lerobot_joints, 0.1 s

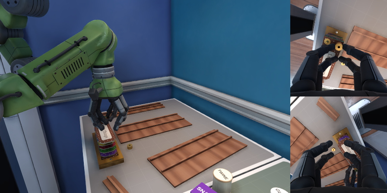R joints -29 -54 71 98 114 155 -9, 290 -80 140, 0 0 -100, -88 47 0, 28, tips 18 -22 147, 18 22 147, -18 22 146, -18 -22 147. L joints -32 -55 71 91 128 137 1, 290 69 96, 0 0 -100, 94 35 0, 14, tips 19 15 147, 18 -15 146, -18 -8 144, -18 8 144. Torso joints 755. Base. Camera 241 -589 386, 30 90 -31, 94 -33 -5
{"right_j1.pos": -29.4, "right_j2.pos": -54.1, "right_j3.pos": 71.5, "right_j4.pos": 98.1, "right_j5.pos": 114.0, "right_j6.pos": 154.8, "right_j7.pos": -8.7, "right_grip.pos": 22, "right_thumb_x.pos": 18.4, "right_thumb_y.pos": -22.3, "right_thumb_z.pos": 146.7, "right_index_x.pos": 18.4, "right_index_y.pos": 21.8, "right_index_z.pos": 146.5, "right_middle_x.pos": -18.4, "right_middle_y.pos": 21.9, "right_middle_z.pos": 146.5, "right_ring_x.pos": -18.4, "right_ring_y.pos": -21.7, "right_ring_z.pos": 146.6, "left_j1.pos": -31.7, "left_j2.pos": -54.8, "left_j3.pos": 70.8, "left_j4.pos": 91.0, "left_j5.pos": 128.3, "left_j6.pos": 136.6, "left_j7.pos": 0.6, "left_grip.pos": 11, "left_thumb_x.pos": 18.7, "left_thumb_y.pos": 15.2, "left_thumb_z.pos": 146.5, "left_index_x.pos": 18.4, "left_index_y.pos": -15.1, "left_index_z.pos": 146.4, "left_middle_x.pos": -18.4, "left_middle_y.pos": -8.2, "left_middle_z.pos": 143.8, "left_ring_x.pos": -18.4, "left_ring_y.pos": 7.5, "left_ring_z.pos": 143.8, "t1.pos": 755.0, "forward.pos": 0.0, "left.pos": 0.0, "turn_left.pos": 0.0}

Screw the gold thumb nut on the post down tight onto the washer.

{"right_j1.pos": -29.5, "right_j2.pos": -54.6, "right_j3.pos": 72.4, "right_j4.pos": 97.9, "right_j5.pos": 113.6, "right_j6.pos": 155.3, "right_j7.pos": -9.1, "right_grip.pos": 22, "right_thumb_x.pos": 18.4, "right_thumb_y.pos": -22.3, "right_thumb_z.pos": 146.8, "right_index_x.pos": 18.4, "right_index_y.pos": 21.5, "right_index_z.pos": 146.7, "right_middle_x.pos": -18.4, "right_middle_y.pos": 22.2, "right_middle_z.pos": 146.5, "right_ring_x.pos": -18.4, "right_ring_y.pos": -21.4, "right_ring_z.pos": 146.7, "left_j1.pos": -32.9, "left_j2.pos": -56.5, "left_j3.pos": 70.5, "left_j4.pos": 93.2, "left_j5.pos": 128.2, "left_j6.pos": 136.8, "left_j7.pos": -29.3, "left_grip.pos": 0, "left_thumb_x.pos": 18.6, "left_thumb_y.pos": 9.6, "left_thumb_z.pos": 144.5, "left_index_x.pos": 18.4, "left_index_y.pos": -7.8, "left_index_z.pos": 144.2, "left_middle_x.pos": -18.4, "left_middle_y.pos": -8.9, "left_middle_z.pos": 144.1, "left_ring_x.pos": -18.4, "left_ring_y.pos": 7.3, "left_ring_z.pos": 143.9, "t1.pos": 752.4, "forward.pos": 0.0, "left.pos": 0.0, "turn_left.pos": 0.0}
